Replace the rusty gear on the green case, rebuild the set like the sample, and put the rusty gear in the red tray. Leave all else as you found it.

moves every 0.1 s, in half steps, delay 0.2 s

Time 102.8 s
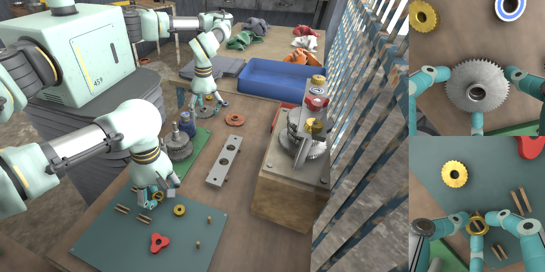C541 R468613329500600500401500489024t500481646i518510646m482511646e421542278 L497615427500600500597500475077t500547646i540477646m459477646e514556495

R480424497500524500500 L495404491
R473410496500530500500 L491384482
R468400495500534500500 L488376468
R464404495501532502500 L480380454
R466416496501530502500 L473394435
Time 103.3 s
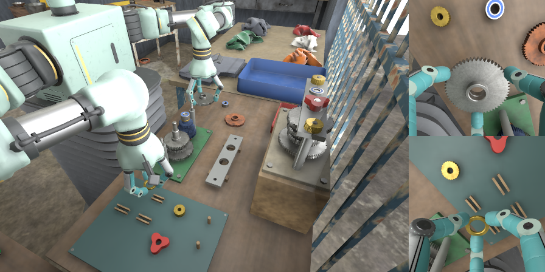C541 R465598328501600500400501505024t500481646i518510646m482511646e417536278 L496598425500600500597500475077t500547646i540477646m459477646e515547493

R471432496501524502500 L466408419
R478454498498518501500 L462432401
R481472496498512501500 L457452390
R487486499 L454476383
L454492381500500500500
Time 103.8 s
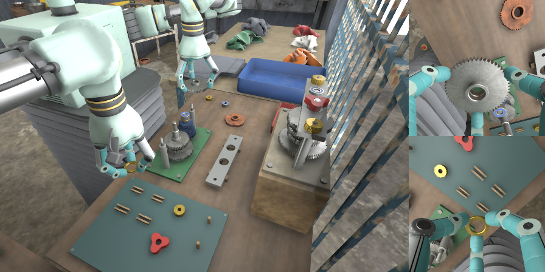C541 R458583327500600500403500525024t500481646i518510646m482511646e409528277 L489577405500600500597500475077t500547646i540477646m459477646e518531467

L455508384
L458518392i477514494m525515493
L464522407
L470522424
L477514447
